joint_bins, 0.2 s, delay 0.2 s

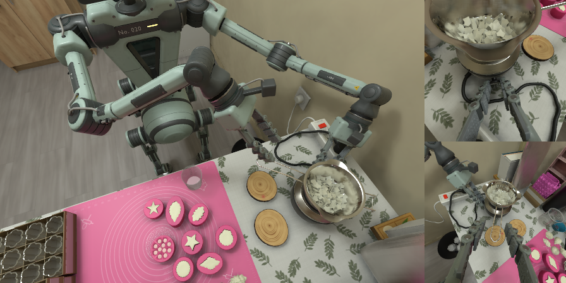R joints 83 -3 -56 74 -123 81 20, 654 217 204, 46 51 -73, 74 -67 0, 45. L joints 61 46 -27 56 -101 90 -40, 712 403 37, 35 -47 -81, -64 -75 16, 23. Torso joints 233. Camera 833 21 626, -48 15 -86, 33 94 -2

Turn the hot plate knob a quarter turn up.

128 128 128 128 128 128 128 100 128 128 128 127 128 128 127 37 128
